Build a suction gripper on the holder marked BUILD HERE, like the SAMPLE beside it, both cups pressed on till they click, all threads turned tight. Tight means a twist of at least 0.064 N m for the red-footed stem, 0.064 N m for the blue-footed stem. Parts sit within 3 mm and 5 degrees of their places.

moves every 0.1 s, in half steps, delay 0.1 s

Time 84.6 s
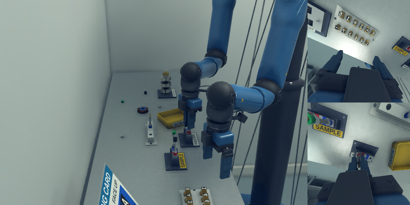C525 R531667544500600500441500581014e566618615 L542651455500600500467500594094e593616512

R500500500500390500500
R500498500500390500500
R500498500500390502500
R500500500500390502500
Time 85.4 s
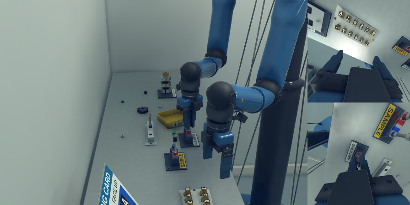C525 R531666544500600500424500435014e566618615 L542651455500600500467500594094e593616512

R500500500500390502500
R502498500500390500500
R502498500500390500500
R500500500500392502500
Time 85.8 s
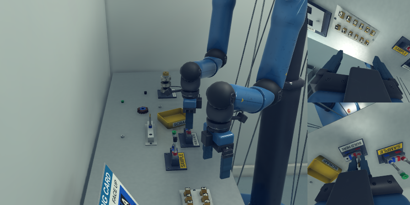C525 R531666544500600500497500400014e566618615 L542651455500600500467500594094e593616512

R500500500500392502500
R500498500500398500500
R500498500500436500500
R500500500500476500500
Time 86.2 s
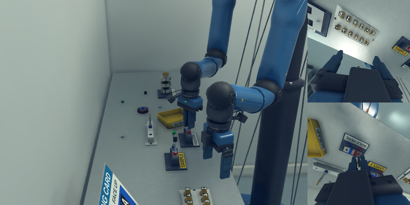C525 R531666544500600499567500426014e566618615 L542651455500600500467500594094e593616512

hold
hold
R500500500500508500486
R500500500500518500500
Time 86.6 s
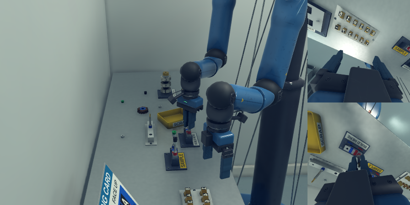C525 R531666544500600499570500428014e566618615 L542651455500600500467500594094e593616512

R500498500500540500500
R500498500500566500500
R500500500500590500500
R500500500500604500500
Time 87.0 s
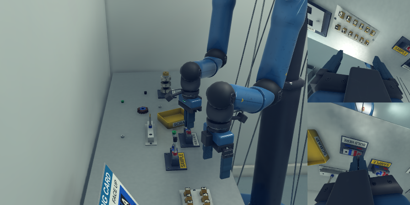C525 R531666544500600499546500411007e566618615 L542651455500600500467500594094e593616512

R502500500500608500500
R502500500500608500500
R500500500500610498500
R500500500498610498500
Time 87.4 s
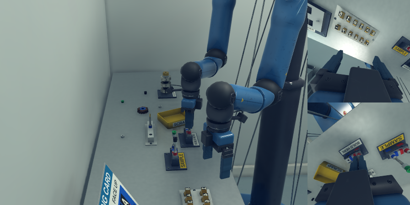C525 R531666544499600500459500409007e566618615 L541651455500600500467500594094e593616512

R500500500500610500500
R500502500500608500500
R500502500498610500500
R500502500498610500500
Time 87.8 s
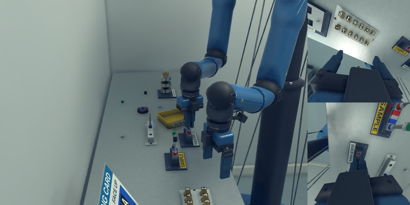C525 R531666544500600500405500469007e566618615 L542651455500600500467500594094e593616512

R500502500498610500500
R500502500498610500500
R500502500500608500500
R500502500500608500500
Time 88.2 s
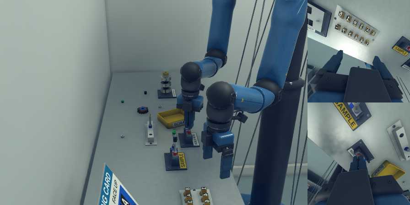C525 R531666544500600500413500549007e566618615 L542651455500600500467500594094e593616512

R500502500498610500500
R500502500498610500500
R500502500500610500500
R500502500500610500500
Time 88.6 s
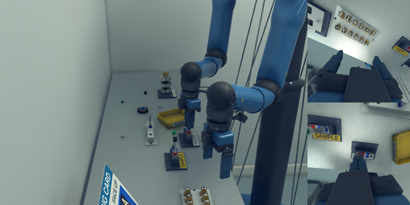C525 R531666544500600500477500597007e566618615 L542651455500600500467500594094e593616512

R500502500500610500500
R500502500498608500500
R500502502498610500500
R500502502500610500500
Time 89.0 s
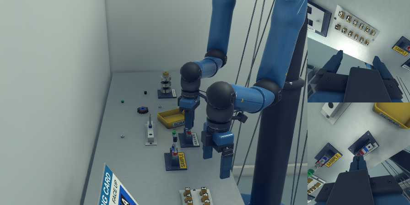C525 R531666544500600500556500583007e566618615 L542651455500600500467500594094e593616512

R500502500500610500500
R500502500500610500500
R500502500498608500500
R502502500498602500500
